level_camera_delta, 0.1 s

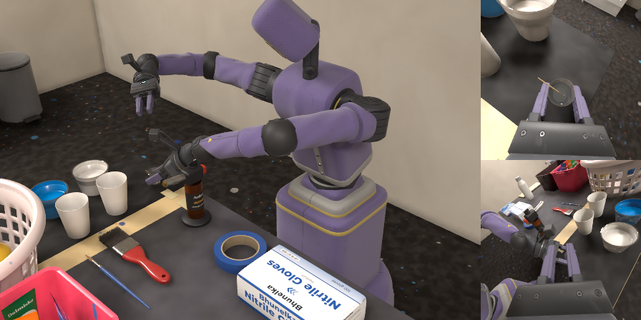R -268 613 1262, 5 30 -95, -98 22 1, 17. L -252 773 1196, -78 57 24, 29 0 96, 35. Camera 792, -2 52 85, 100 4 0

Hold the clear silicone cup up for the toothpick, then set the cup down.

R500500500500500500500 L500501500500500500521
